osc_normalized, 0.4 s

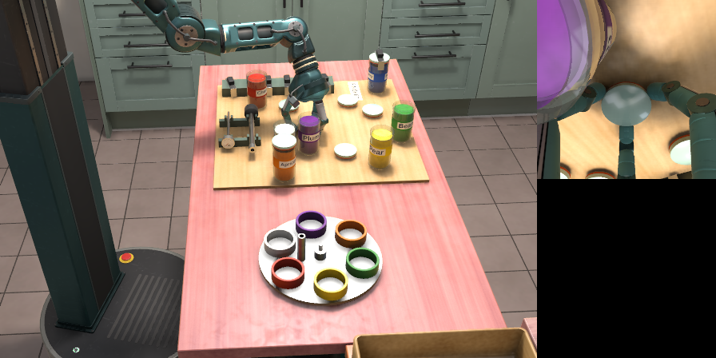R 533 152 25, 0 0 -100, -73 68 0, 53, tips 0 -35 153, 30 17 153, -30 17 153. Base. Camera 757 -1255 962, -18 77 -61, 98 22 -2

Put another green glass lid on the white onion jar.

[0.000, 0.000, 0.068, 0.000, 0.000, 0.000, 0.54, 0.000, 0.082, -0.028, -0.082, -0.051, -0.033, 0.084, -0.050, -0.035, 0.000, 0.000, 0.000]
